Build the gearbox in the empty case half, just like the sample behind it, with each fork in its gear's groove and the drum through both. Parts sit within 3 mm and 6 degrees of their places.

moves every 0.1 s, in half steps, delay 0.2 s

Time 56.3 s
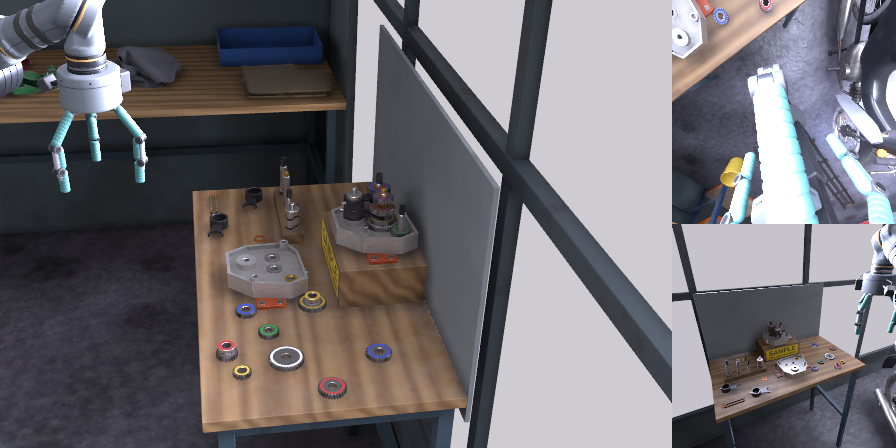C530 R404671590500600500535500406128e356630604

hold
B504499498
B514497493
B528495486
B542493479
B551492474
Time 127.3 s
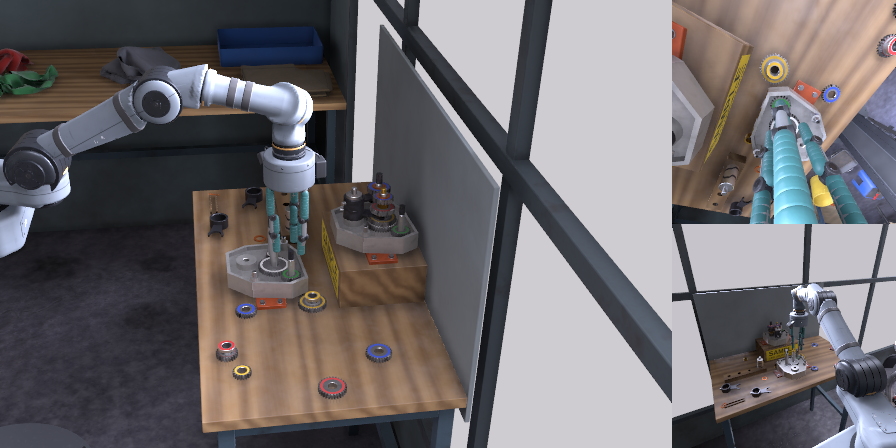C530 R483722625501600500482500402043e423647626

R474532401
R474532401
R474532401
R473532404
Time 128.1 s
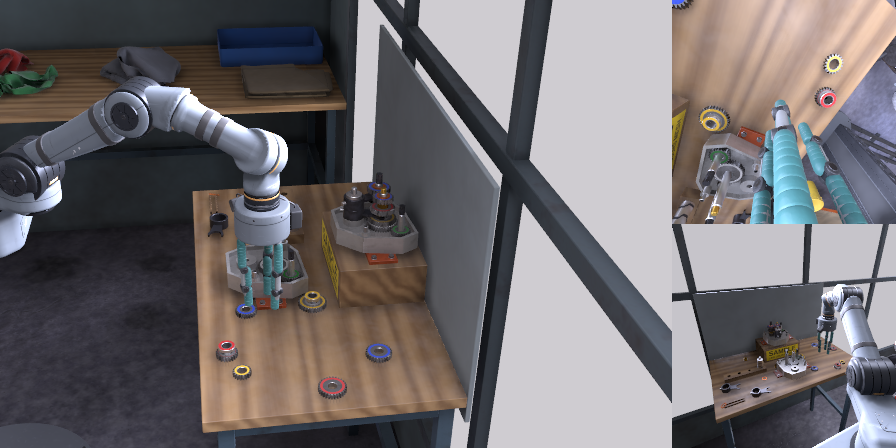C530 R472734585500600500482500402043e417646600

R478532416
R483532431
R490530458
R496528483499498498500
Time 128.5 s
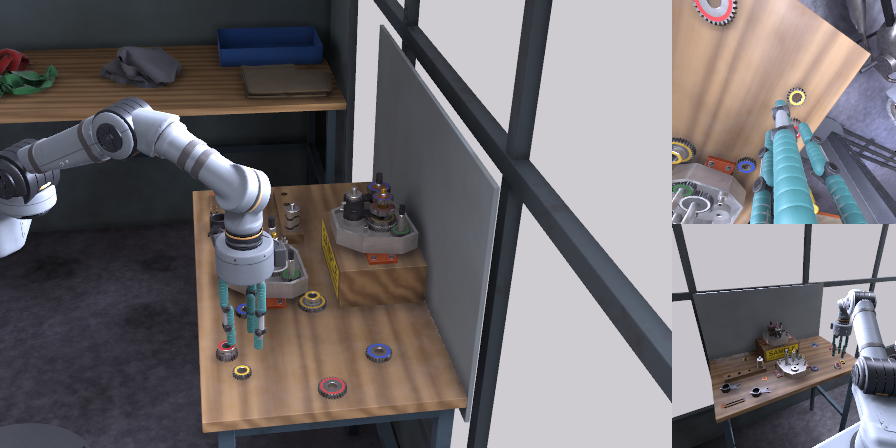C530 R466741566500600500482500402043e415652589

R499520496
R499510498
R500504500
hold
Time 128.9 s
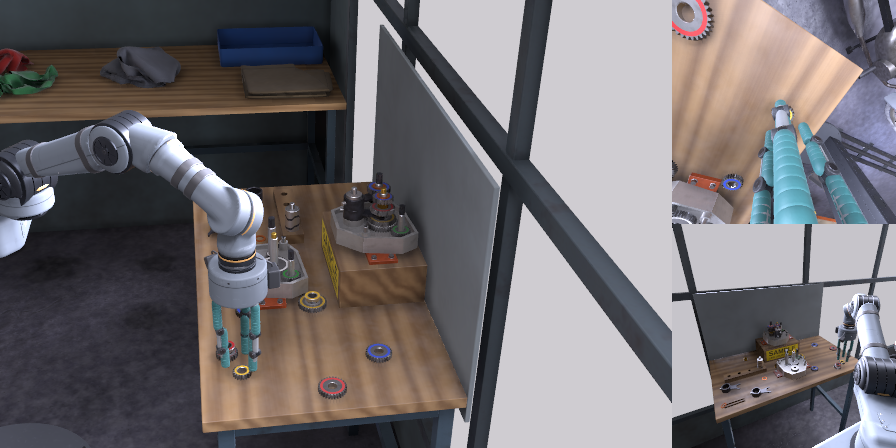C530 R465747562501600500483500401043e415654587

hold
hold
R500508500
R500518500
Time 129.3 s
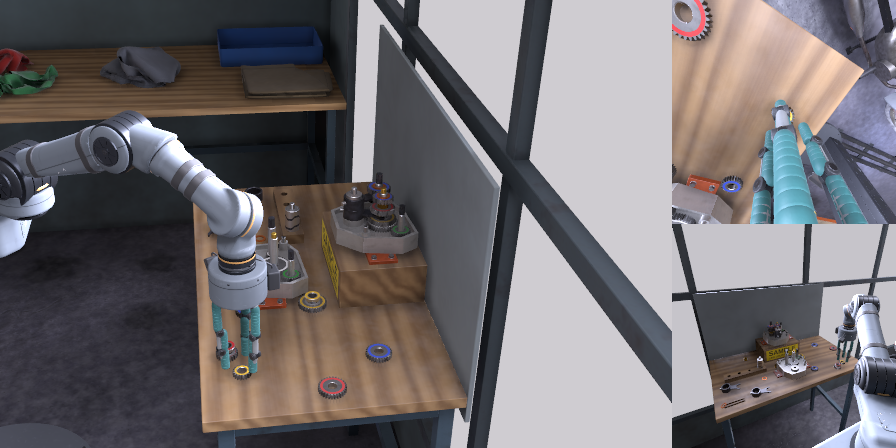C530 R465747562501600500483500401043e415654587

R501524502
R501522502
R500516500
R500508500
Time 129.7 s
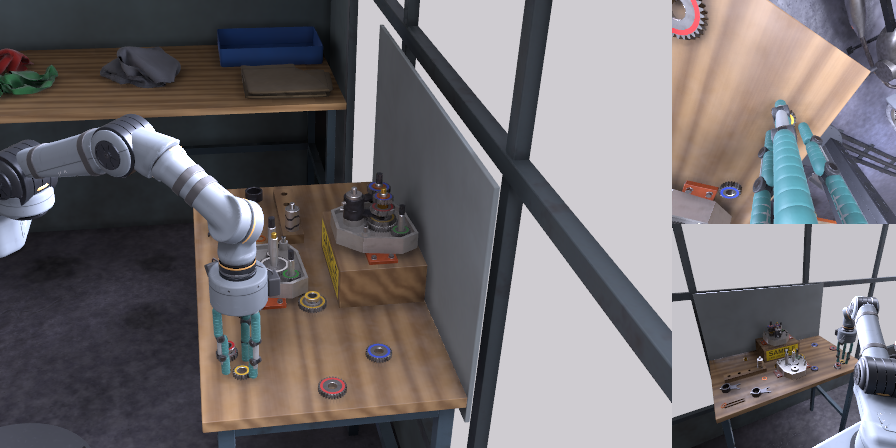C530 R466751562501600500483500401043e416656587

hold
hold
R500500500500500500478
hold
hold
